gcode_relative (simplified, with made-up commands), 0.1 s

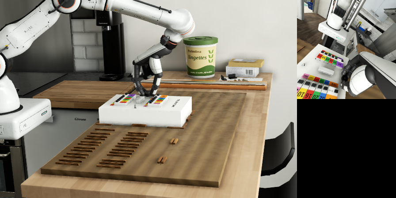R 580 197 99, -1 -4 -100, -97 25 0, 17, tips 20 46 176, 34 84 178, 8 86 178, -14 61 79, -31 60 72. Base. Camera 1033 -1577 544, -24 94 -25, 97 24 -4

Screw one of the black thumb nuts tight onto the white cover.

G91 G1 X-0.1 Y0.0 Z-0.9 A-0.2 B0.3 C-0.9 S17.3
M100 (thumb) -1.0 -2.1 0.0
M100 (index) 0.1 2.1 0.1
M100 (middle) 0.0 2.1 0.1
